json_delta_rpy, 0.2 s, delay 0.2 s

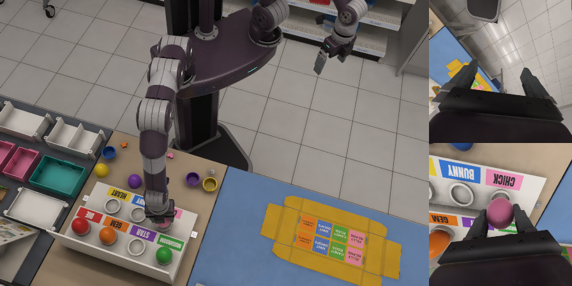R 400 -452 90, 0 0 -100, 49 87 0, 55. L 324 256 424, 0 0 -100, 0 100 0, 94. Base. Camera 850 -556 1405, -41 28 -87, 52 85 3

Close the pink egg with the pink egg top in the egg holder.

{"right": {"position": {"x": 0.0, "y": -0.2, "z": -14.2}, "rotation": {"roll": 0.2, "pitch": 0.6, "yaw": 0.0}, "grip": 0.46}}
